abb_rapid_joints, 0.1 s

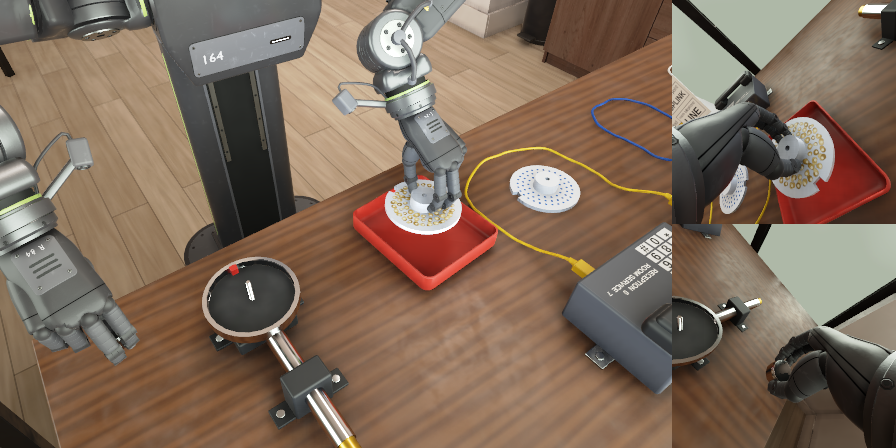R joints 123 66 -122 104 88 -50 23, 553 -304 134, 0 0 -100, 96 28 0, 24, tips 13 20 104, 21 57 105, 6 57 105, -9 36 47, -18 35 43. L joints 121 30 -126 122 64 -67 110, 491 101 76, 0 0 -100, -98 -20 0, 28, tips 13 -18 104, 20 -58 105, 5 -58 105, -8 -36 47, -18 -35 43. Torso joints 563. Camera 883 -216 538, -63 29 -72, 46 89 -4
T_ROB_R: MoveAbsJ [122.8,65.7,-122.3,103.6,88.4,-50.4,23.1], vmax, fine, tool0;
T_ROB_R: g_MoveTo 23.8;
T_ROB_R: Set_thumb [12.8,20.5,104.3];
T_ROB_R: Set_index [20.7,56.8,104.6];
T_ROB_R: Set_middle [5.6,57.0,105.2];
T_ROB_R: Set_ring [-8.5,35.9,46.9];
T_ROB_R: Set_little [-18.4,35.2,43.0];
T_ROB_L: MoveAbsJ [120.8,30.0,-126.3,122.0,63.6,-67.5,110.0], vmax, fine, tool0;
T_ROB_L: g_MoveTo 27.6;
T_ROB_L: Set_thumb [12.5,-17.7,104.4];
T_ROB_L: Set_index [19.7,-58.1,105.2];
T_ROB_L: Set_middle [5.0,-57.7,105.2];
T_ROB_L: Set_ring [-8.1,-35.8,46.8];
T_ROB_L: Set_little [-18.3,-34.6,42.9];
Set_torso [563.2];

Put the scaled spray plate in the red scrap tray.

T_ROB_R: g_MoveTo 8.9;
T_ROB_R: Set_thumb [13.7,35.3,100.4];
T_ROB_R: Set_index [19.8,51.0,103.0];
T_ROB_R: Set_middle [5.2,48.4,102.3];
T_ROB_R: Set_ring [-8.8,35.2,47.4];
T_ROB_R: Set_little [-18.1,35.2,43.2];
T_ROB_L: MoveAbsJ [118.3,29.2,-127.1,120.7,61.1,-66.8,111.2], vmax, fine, tool0;
T_ROB_L: g_MoveTo 12.8;
T_ROB_L: Set_thumb [13.5,-32.5,101.3];
T_ROB_L: Set_index [18.7,-51.4,104.0];
T_ROB_L: Set_middle [5.0,-51.0,103.1];
T_ROB_L: Set_ring [-8.2,-35.9,46.6];
T_ROB_L: Set_little [-17.8,-33.8,43.6];
